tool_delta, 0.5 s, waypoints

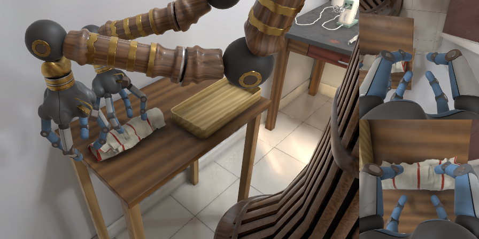R -208 614 808, 25 93 -26, -97 26 0, 112, tips 0 -66 179, 65 0 178, 0 65 179, -65 0 178. L -275 514 580, 0 100 0, 6 0 -100, 60, tips 0 40 179, 39 0 179, 0 -40 179, -40 0 179. Base. Camera 679, -2 61 79, 100 4 0

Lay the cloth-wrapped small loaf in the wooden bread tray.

R499502534500500500501t500500500i500500500m500500500r500500500 L500500500500500500501t500500500i500500500m500500500r500500500 B500500500
